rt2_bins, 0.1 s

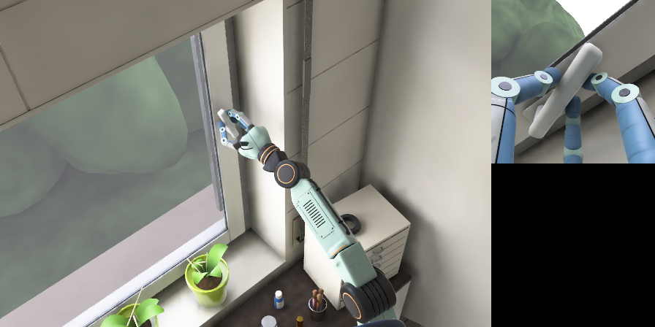R 740 -63 1605, 99 4 11, -1 -93 38, 24, tips 0 -23 147, 11 11 150, -19 11 146. Camera -205 569 2649, 55 -40 -73, -63 -77 -6

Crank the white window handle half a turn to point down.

0 128 131 126 114 128 129 253 128 136 124 120 123 121 138 123 122
